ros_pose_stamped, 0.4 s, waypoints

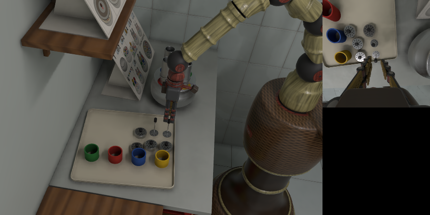R 597 10 123, 0 1 -100, -29 -96 -1, 30. Camera 883 1023 1168, -17 -70 -69, -98 15 9
pose: {position: {x: 0.5968, y: 0.0101, z: 0.1233}, orientation: {x: -0.990, y: 0.144, z: 0.001, w: 0.003}}
gripper: {position: 0.0297}

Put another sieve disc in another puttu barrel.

pose: {position: {x: 0.5973, y: 0.0111, z: 0.1091}, orientation: {x: -0.990, y: 0.144, z: 0.001, w: 0.003}}
gripper: {position: 0.0168}
